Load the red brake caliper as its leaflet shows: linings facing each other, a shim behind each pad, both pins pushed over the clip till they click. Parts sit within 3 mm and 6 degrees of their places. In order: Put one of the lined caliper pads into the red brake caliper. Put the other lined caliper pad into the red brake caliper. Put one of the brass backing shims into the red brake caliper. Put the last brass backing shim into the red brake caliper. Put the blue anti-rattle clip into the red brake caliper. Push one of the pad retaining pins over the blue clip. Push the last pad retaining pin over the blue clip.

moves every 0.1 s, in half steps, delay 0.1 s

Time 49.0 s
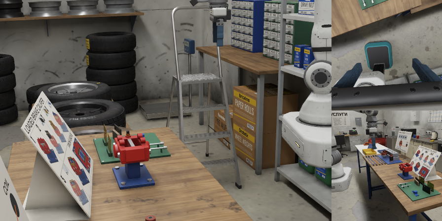C515 R548550676501600500498500600110e629473637

hold
B504500500
B514500500
B525500500
B531500500
B531500500
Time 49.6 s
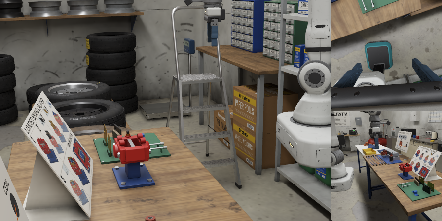C515 R541550675501600500498500600110e624473637

B525500500
B514500500
hold
hold
hold
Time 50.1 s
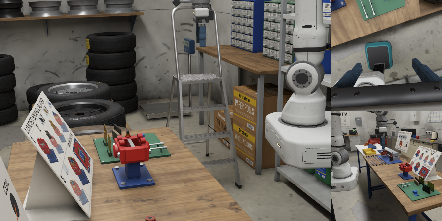C515 R532550675501600500498500600110e614473637

hold
hold
hold
hold
hold
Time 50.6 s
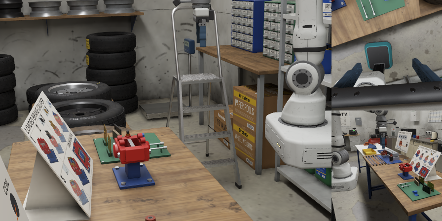C515 R532550675501600500498500600110e614473637

R484504502500502500500
R466510503500506500460
R442530507500512500460
R426552509500518500460
R418564509500522500460
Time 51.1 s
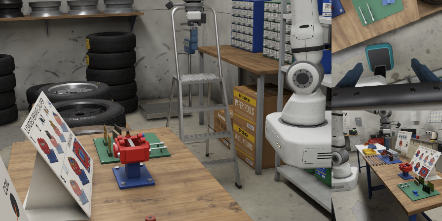C515 R524555676501600500504500600101e608473639

R415568508500526500460
R418566509501532502460
R420566508499536502460
R428562508499536502460
R432560507501536502467
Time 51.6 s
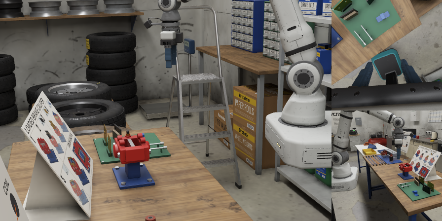C515 R503572678501600499530500595056e585479648

R437556506501538502500
R439554505501538502500
R440552507501538502500
R440554507501538502500
R437556506500538500500
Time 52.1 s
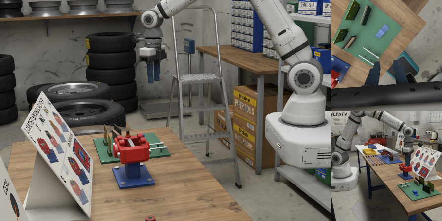C515 R486586680500600500560500580028e567487653

R436560506500536500500
R432564507501536502500
R428568508501536502500
R426572509501532502500
R423576507501528502500
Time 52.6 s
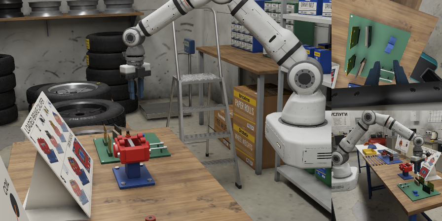C515 R469602682501600500583499556028e550501657

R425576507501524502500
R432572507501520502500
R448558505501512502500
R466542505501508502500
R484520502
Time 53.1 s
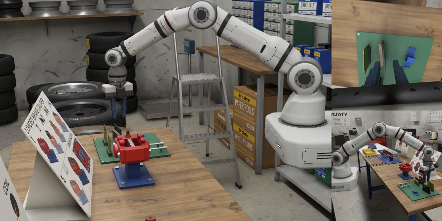C515 R452620683500600500591499541028e534522660

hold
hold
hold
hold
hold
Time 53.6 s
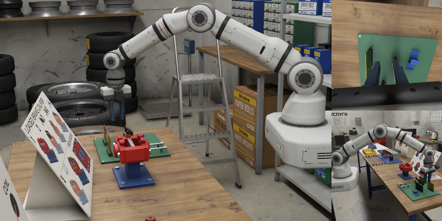C515 R451622683500600500592500539028e532525660

R512498491
R524498479498498501500
R540506465498494501500
R553516457499492498500
R548520461
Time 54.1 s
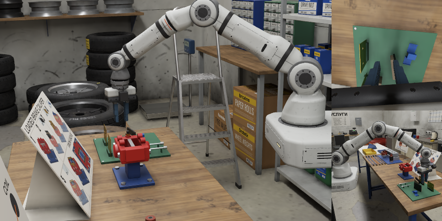C515 R457623678500600500591500542028e534520659

R532516471
R515510486
hold
hold
hold
R509508496
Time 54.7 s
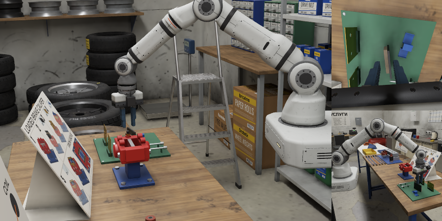C515 R462626673500600500590500543028e537515656

R516518490500498500500
R516526490
R509526494
R505518497
hold
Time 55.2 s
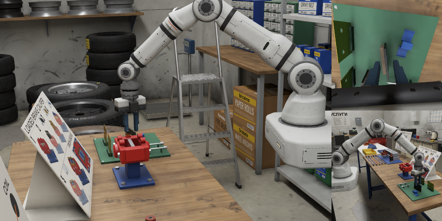C515 R465631672500600500590500544028e536515655

hold
hold
R500500500500500500472
hold
R500500500
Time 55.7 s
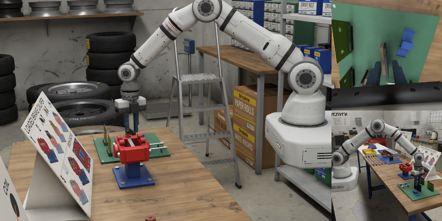C515 R465631672500600500590500544020e536516655

hold
hold
hold
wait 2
R500482500
R499460498
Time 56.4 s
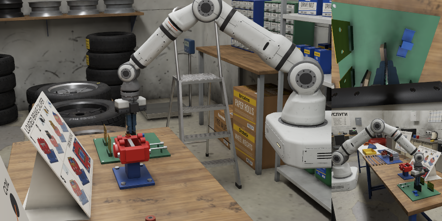C515 R465631672501600500590500544005e536516655

R501428489501502502500
R504408476501504502500
R507404457500504500500
R509412440500506500500
R510422425498506501500
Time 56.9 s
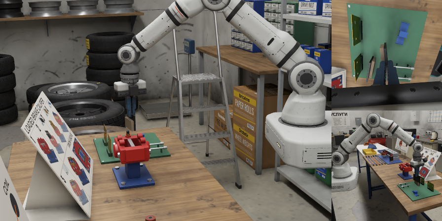C515 R466612665500600500591500542005e543506651

R511430416498508501500
R513442408499508498500
R512452404500510500500
R513460399500510500500
R513464398498510501500
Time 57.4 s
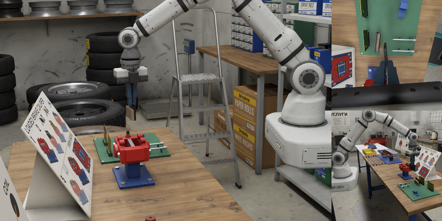C515 R469597642500600500594500534005e551497640

R514472395498508501500
R514478395500508500500
R514484395500508500500
R514490393498506501500
R514500395498504499500
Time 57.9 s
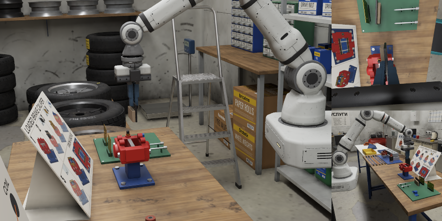C515 R473591615500600500596500527005e556493629

R514508401499504498500
R510516427500504500500
R507520455
R504514483
hold
